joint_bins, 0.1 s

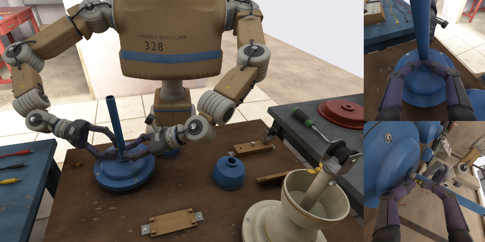R joints 50 59 -73 92 -15 38 28, 434 -174 827, 25 95 -21, -31 28 91, 13, tips 0 -26 145, 0 4 144. L joints 79 -2 -99 45 -27 43 144, 447 -131 820, -18 -87 -45, -98 20 0, 5, tips 0 9 146, 0 -12 146. Torso joints 393. Base. Camera 889 9 1263, -79 3 -61, 4 100 1

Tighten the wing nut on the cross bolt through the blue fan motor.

127 125 133 124 121 129 154 0 128 128 128 128 128 128 128 128 128 128 128 128 128 0 128 128 128 128 128 128 128 128 128 128
